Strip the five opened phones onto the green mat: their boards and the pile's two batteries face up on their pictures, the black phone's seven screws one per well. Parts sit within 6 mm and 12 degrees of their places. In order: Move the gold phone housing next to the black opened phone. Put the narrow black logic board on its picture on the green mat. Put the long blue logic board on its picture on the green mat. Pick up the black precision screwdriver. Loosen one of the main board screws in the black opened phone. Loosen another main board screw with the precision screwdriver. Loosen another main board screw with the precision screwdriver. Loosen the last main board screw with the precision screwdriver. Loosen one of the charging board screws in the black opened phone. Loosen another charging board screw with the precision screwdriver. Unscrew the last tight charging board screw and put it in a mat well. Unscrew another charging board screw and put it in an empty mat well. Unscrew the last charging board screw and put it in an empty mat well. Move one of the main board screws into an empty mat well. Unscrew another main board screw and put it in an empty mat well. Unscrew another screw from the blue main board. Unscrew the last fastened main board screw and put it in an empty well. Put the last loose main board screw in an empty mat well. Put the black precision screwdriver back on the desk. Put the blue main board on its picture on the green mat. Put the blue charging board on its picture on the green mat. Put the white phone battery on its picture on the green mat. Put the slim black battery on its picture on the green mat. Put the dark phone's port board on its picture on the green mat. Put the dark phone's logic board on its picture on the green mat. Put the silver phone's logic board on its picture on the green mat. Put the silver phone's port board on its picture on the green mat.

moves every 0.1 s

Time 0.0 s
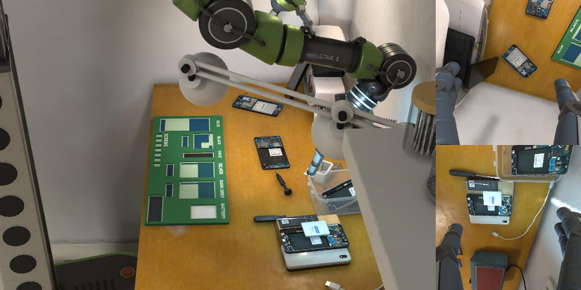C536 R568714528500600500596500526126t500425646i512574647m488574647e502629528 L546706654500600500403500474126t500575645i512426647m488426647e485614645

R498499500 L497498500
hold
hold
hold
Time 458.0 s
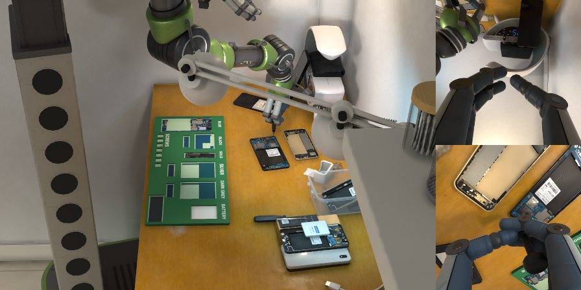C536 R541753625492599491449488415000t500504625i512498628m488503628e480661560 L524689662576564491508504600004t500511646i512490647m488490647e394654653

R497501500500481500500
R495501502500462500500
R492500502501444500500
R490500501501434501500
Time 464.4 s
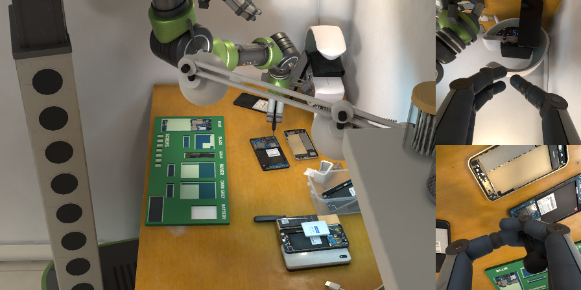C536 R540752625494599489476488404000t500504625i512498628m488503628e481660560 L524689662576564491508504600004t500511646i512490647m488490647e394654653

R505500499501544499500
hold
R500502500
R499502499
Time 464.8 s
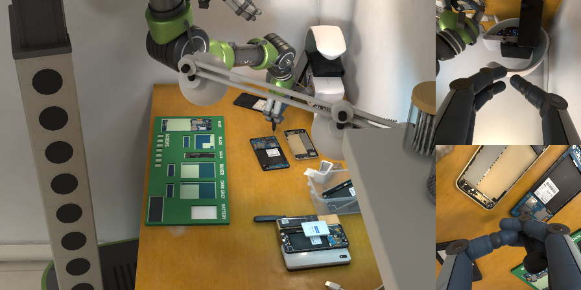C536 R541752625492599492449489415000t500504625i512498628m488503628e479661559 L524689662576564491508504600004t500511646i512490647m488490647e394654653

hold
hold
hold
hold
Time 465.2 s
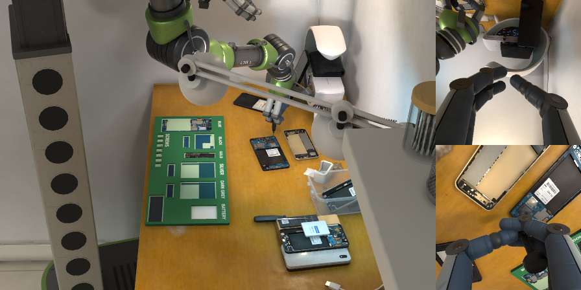C536 R541753625492599492449489415000t500504625i512498628m488503628e479661559 L525689662576564491508504600004t500511646i512490647m488490647e394654653

hold
R499500499
R499502500
R499503500
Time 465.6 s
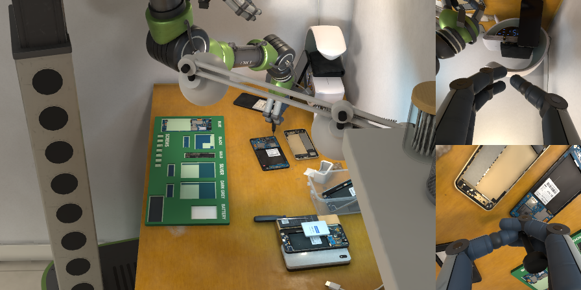C536 R541753625492599492449489415000t500504625i512498628m488503628e479661559 L524689662576564491508504600004t500511646i512490647m488490647e394654653

hold
R499501499
hold
hold
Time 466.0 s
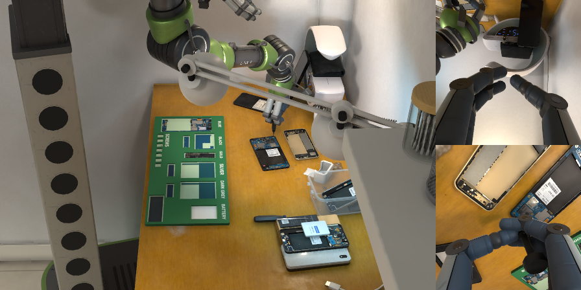C536 R541753625492599492449489415000t500504625i512498628m488503628e480661559 L524689662576564491508504600004t500511646i512490647m488490647e394654653

R497500500500481500500
R494500502500462500500
R492500503500444500500
R491501502500435500500
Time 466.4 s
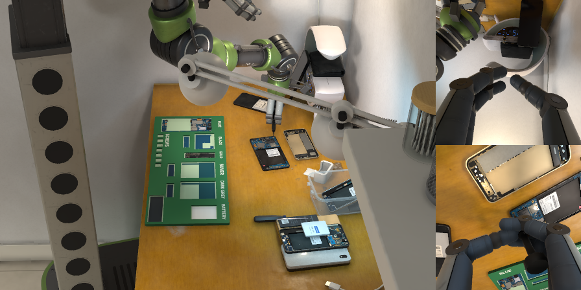C536 R539753626496599488490488401000t500504625i512498628m488503628e481660560 L524689662576564491508504600004t500511646i512490647m488490647e394654653

R490500499501429500500
R489500497501425501500
R489500494501423501500
R491500492500423501500
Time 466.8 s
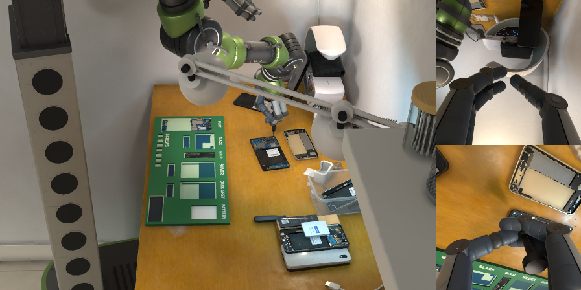C536 R536753625507599490569488428000t500504625i512498628m488503628e486659564 L524689662576564491508504600004t500511646i512490647m488490647e394654653

R493500490500423501500
R495500489499424501500
R497500488499424501500
R500500487499424501500
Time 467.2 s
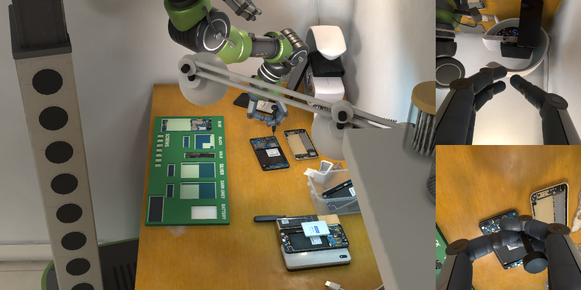C536 R535753622512599500599488509000t500504625i512498628m488503628e490656569 L524689662576564491508504600004t500511646i512490647m488490647e394654653

R502500488498424501500
R504500489498424500500
R507500491498423500500
R509500492499423500500
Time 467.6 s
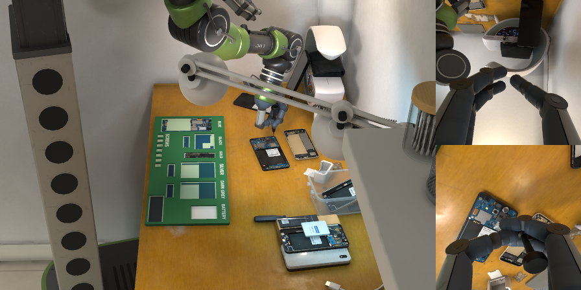C536 R537753619508599509555488582000t500504625i512498628m488503628e490655572 L524689662576564491508504600004t500511646i512490647m488490647e394654653

R510500494499423500500
R511500496499424499500
R511500499499424499500
R510500502499423498500
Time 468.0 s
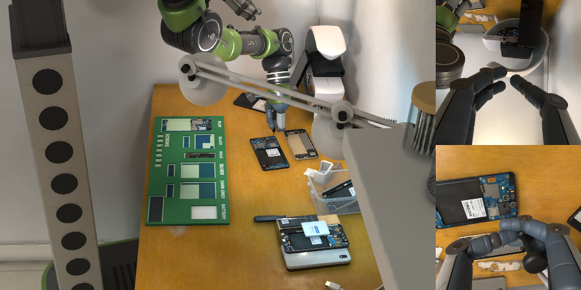C536 R540753618498599512471488595000t500504625i512498628m488503628e486657570 L524689662576564491508504600004t500511646i512490647m488490647e394654653

R510500504500423498500
R508500506500423498500
R506500508500423499500
R504500510500423499500
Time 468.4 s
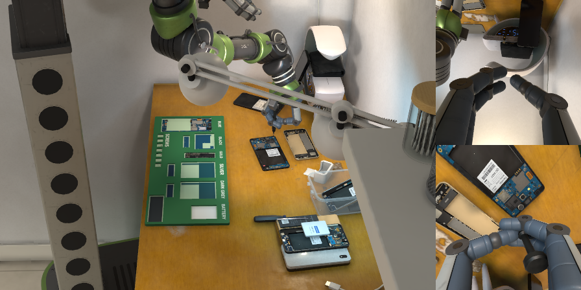C536 R542753620489599506408487536000t500504625i512498628m488503628e482659564 L524689662576564491508504600004t500511646i512490647m488490647e394654653

R502500510501426499500
R500500509501432498500
R499500508502438498500
R498500506502455498500
